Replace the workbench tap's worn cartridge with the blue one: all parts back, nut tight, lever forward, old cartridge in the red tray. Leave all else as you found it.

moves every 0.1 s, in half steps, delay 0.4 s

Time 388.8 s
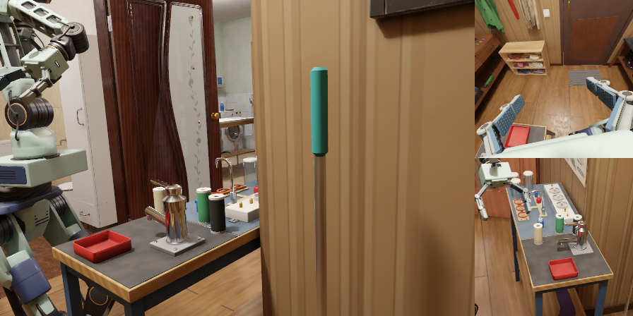C510 R356496476458560432411488545138e310418553

hold
R502500498
R515498494500496500500
R536496486498490502500
R561496479496486502500e542492499
R586498473498480502500e559492499
R608502468498474502500e571492492
R629512464500468502500e578494483
R645526466502462502500
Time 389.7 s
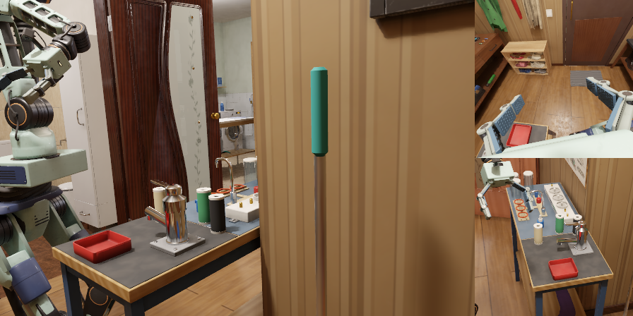C510 R361495474461559430409488540138e315417553

R654538471506460501500
R662550476508458499500e585512457
R661564482512458497500e580518447
R652572489515458496500e573524442
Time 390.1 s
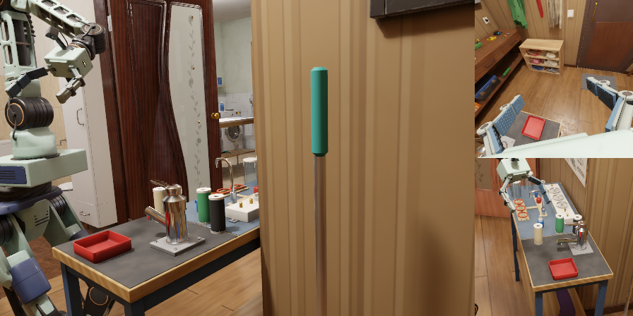C510 R386497467475559423403486521138e333416549

R647574496517460494500e563526441
R631568503517464492500e551528441
R614560505515468490500e540528444
R590548506513474487500e527524453
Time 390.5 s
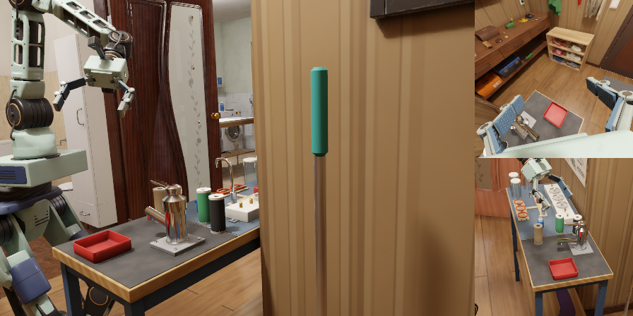C510 R417508463494564423401485495138e348418540

R570538508513480489500e518520462
R548526505509486493500e511516473
R528512503505492494500e504508486
Re498500496
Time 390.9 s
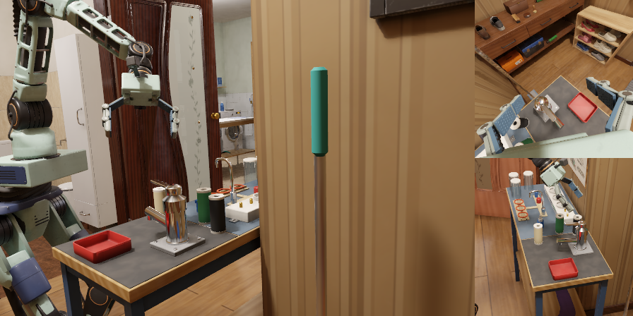C510 R446523463515573433405492469138e361425527

hold
hold
R500506500500500500466
R502530500
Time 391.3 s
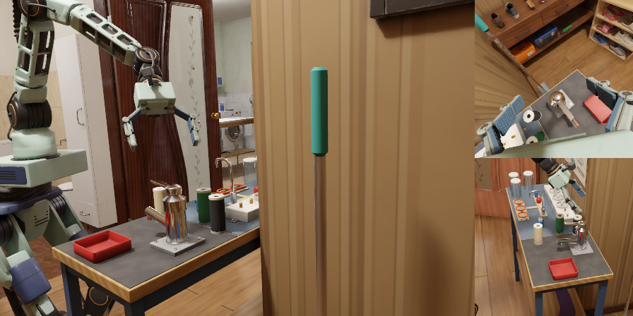C510 R457529465526576441409500459138e365429520

R504558500500498500460
R506578501500498500460
R506584501500500498460
R504570500498500498460
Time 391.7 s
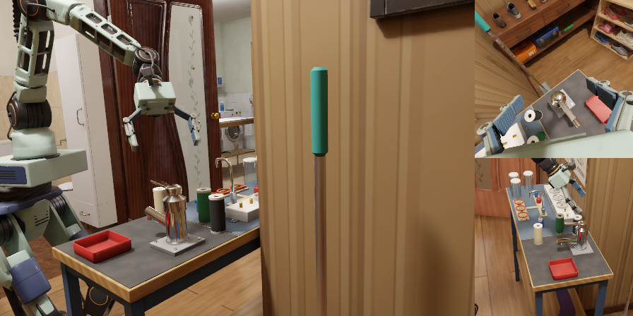C510 R457530465527576441409500459135e366430520

R502554502500498500462
R500528502
R498508498500500500500
R500500500
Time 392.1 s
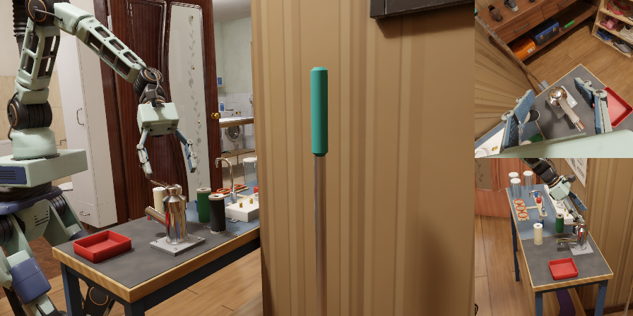C510 R458545465527576441409500458089e373434517

R500498500500500500477
hold
R500500500
hold
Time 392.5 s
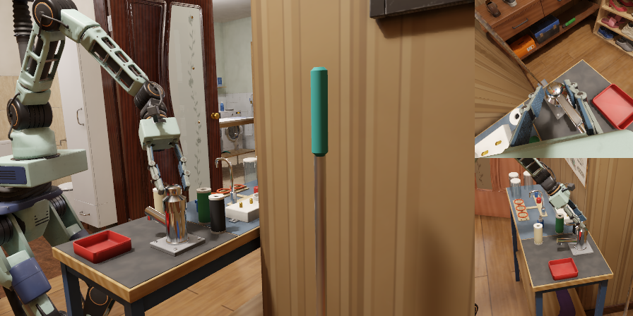C510 R458552465527576441409500458051e376437516

hold
hold
R502492502
R502482502
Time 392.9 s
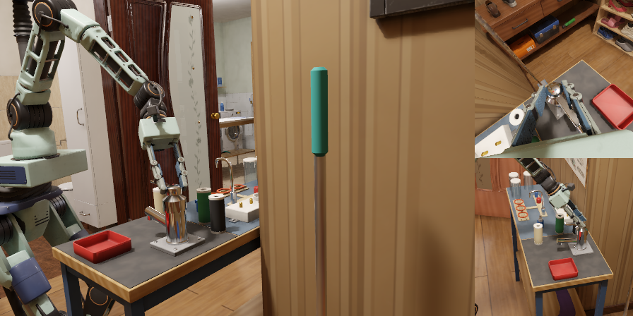C510 R458552465527576441409500458039e376437516

R500472500
R500474500
R500484500
hold
